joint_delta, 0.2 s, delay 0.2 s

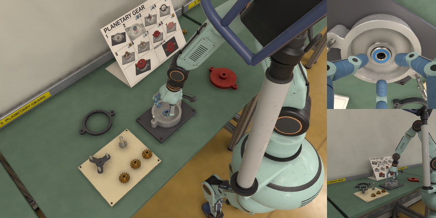R joints -34 17 128 -9 18 -58, 330 240 71, 14 12 -98, -18 98 9, 45, tips 0 -30 146, 27 15 147, -27 16 146. Torso joints 280. Base. Camera -216 600 969, 49 -31 -81, -54 -84 -1

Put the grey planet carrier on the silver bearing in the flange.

R492421656515130443499t500500500i500500501m500500500 B500500500
